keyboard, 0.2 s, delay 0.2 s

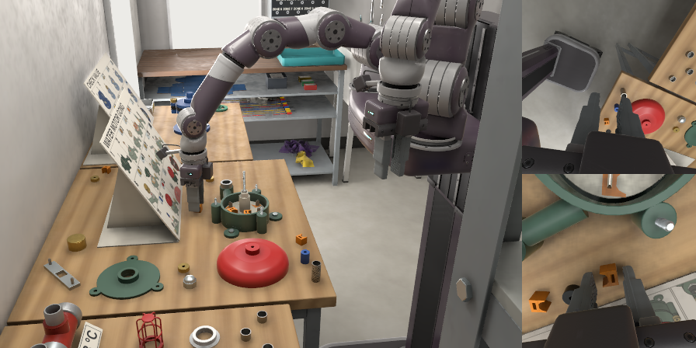R -175 662 1215, -1 100 0, -14 0 -99, 34. L 221 385 827, -1 100 0, -94 -1 -35, 23. Base. Camera 1545, 0 43 90, 100 1 0

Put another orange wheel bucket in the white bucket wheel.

R> x33
